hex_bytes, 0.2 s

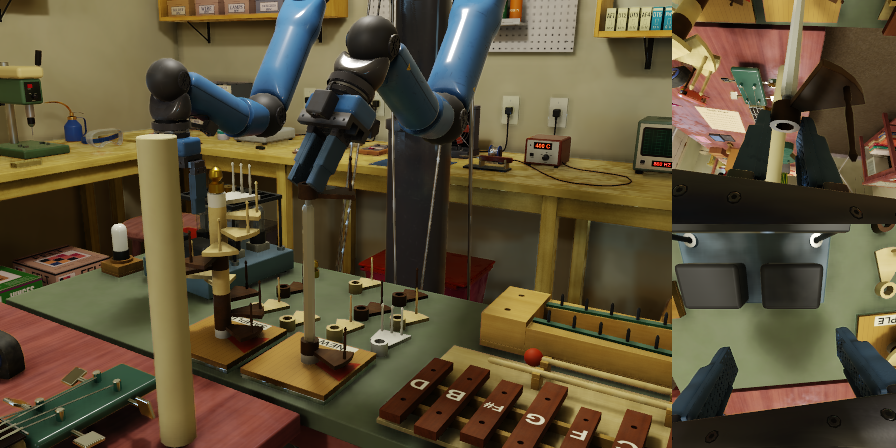R -295 276 1150, 0 100 0, 87 0 -49, 94. L -38 171 860, -41 81 -42, 72 0 -69, 27. Camera 461, 0 26 96, 100 0 0

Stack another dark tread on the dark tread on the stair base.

800800800800800800000832801850800800800CD5
